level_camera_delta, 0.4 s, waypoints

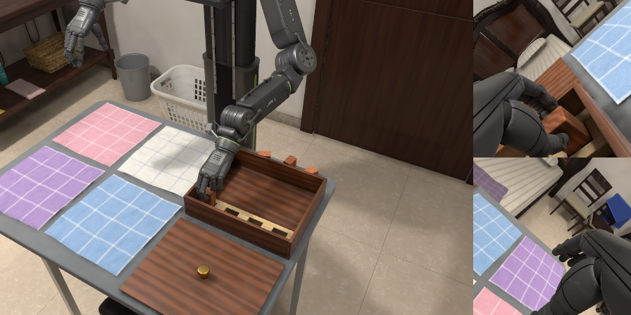R -376 515 989, 0 100 0, -49 0 -87, 81, tips 13 -10 103, 18 89 104, 3 90 105, -11 90 102, -24 88 86. L -76 778 748, -12 97 -21, 48 25 84, 20, tips 12 -23 104, 20 -56 105, 5 -56 105, -9 -36 47, -18 -35 43. Base. Camera 848, 0 66 75, 100 0 0

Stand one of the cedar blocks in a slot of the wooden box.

R500500500500500500500 L500511500501500500486t501488497i499506498m501507497r501501500l500501501 B500500500
